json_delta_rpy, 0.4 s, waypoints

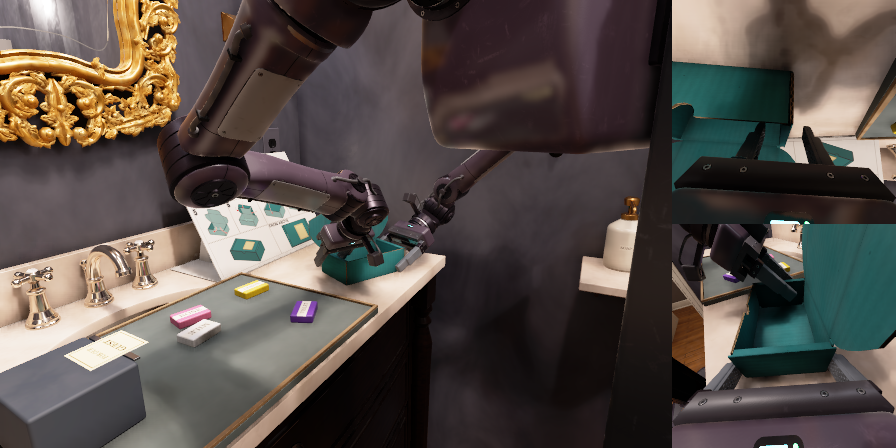R 560 -125 15, -7 87 -49, 100 8 0, 106. L 564 24 45, 70 6 -71, -7 100 1, 52. Base. Camera -221 409 344, 86 -44 -24, -46 -89 -3

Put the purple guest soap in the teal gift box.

{"right": {"position": {"x": -0.7, "y": 0.3, "z": -0.5}, "rotation": {"roll": -0.1, "pitch": 0.0, "yaw": -0.1}, "grip": 0.94}, "left": {"position": {"x": -35.3, "y": 16.6, "z": 50.4}, "rotation": {"roll": 13.0, "pitch": 5.6, "yaw": -25.3}}}
